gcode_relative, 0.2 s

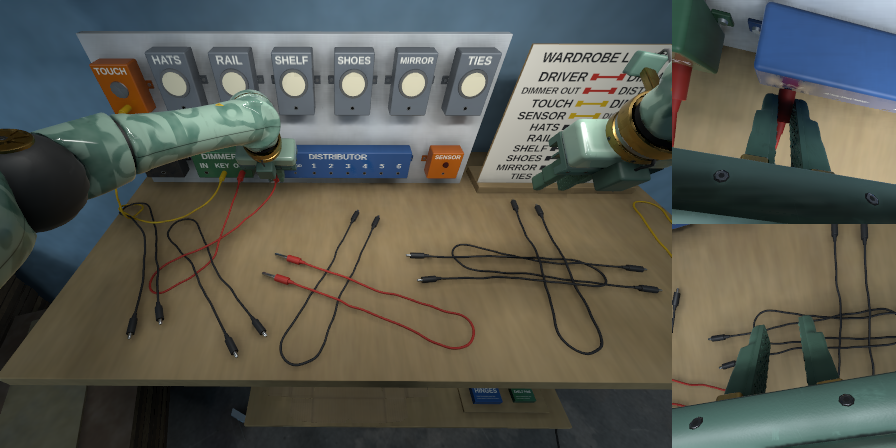R 507 -312 207, 51 1 -86, 0 -100 -1, 26. L 718 137 63, 48 1 -88, 0 -100 -2, 12. Base. Head 0 45. Camera 155 0 471, 71 0 -71, 0 -100 0

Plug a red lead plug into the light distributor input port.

T2 G91 G1 X0.0 Y0.0 Z0.0 A0.0 B0.0 C0.0 S0.0
